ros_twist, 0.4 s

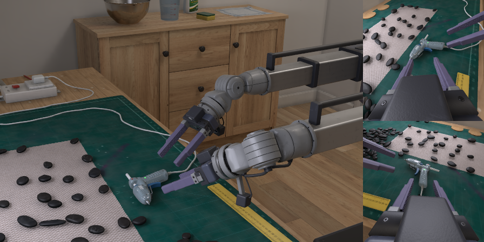R 932 -90 57, 80 18 -57, 22 -98 0, 52. L 978 30 58, 38 -73 -57, -89 -46 0, 55. Camera 1417 882 604, -43 -82 -39, -89 46 1

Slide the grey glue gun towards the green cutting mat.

right_twist: {linear: {x: 0.005, y: 0.001, z: -0.008}, angular: {x: -0.01, y: 0.03, z: 0.00}}
right_gripper: {position: 0.052}
left_twist: {linear: {x: 0.000, y: -0.002, z: 0.000}, angular: {x: 0.00, y: 0.00, z: 0.00}}
left_gripper: {position: 0.055}
